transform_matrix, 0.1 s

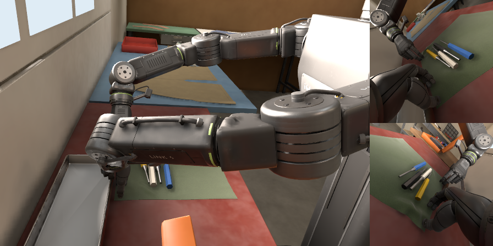R 602 -90 12, -1 0 -100, -3 100 0, 28, tips 12 19 104, 20 60 105, 5 60 105, -8 34 55, -18 33 50. L 599 90 12, 0 0 -100, -4 100 0, 28, tips 12 -19 104, 20 -60 105, 5 -59 105, -8 -34 56, -18 -33 50. Base. Camera 560 612 425, -15 -89 -42, -99 12 10
right matrix: -0.999 -0.034 -0.006 0.602 -0.034 0.999 0.002 -0.090 0.006 0.003 -1.000 0.012; gripper: 0.028; thumb: 0.012 0.019 0.104; index: 0.020 0.060 0.105; middle: 0.005 0.060 0.105; ring: -0.008 0.034 0.055; little: -0.018 0.033 0.050
left matrix: -0.999 -0.036 -0.001 0.599 -0.036 0.999 -0.002 0.090 0.001 -0.002 -1.000 0.012; gripper: 0.028; thumb: 0.012 -0.019 0.104; index: 0.020 -0.060 0.105; middle: 0.005 -0.059 0.105; ring: -0.008 -0.034 0.056; little: -0.018 -0.033 0.050
base: 0.000 0.000 0.000

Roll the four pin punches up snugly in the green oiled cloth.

right matrix: -0.999 -0.035 -0.008 0.603 -0.035 0.999 0.002 -0.089 0.008 0.002 -1.000 0.008; gripper: 0.021; thumb: 0.012 0.023 0.104; index: 0.020 0.055 0.105; middle: 0.005 0.056 0.105; little: -0.017 0.033 0.050
left matrix: -0.999 -0.036 -0.004 0.599 -0.036 0.999 0.000 0.088 0.004 0.000 -1.000 0.008; gripper: 0.021; thumb: 0.013 -0.024 0.104; index: 0.020 -0.056 0.105; middle: 0.005 -0.055 0.105; little: -0.018 -0.033 0.051
